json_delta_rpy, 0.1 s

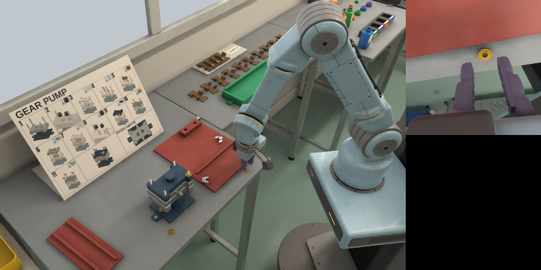R 414 -60 33, 0 0 -100, -74 -67 0, 26. Base. Camera 641 688 884, -9 -73 -68, -99 12 0

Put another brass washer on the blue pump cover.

{"arm": {"position": {"x": -0.7, "y": -0.7, "z": -0.6}}}
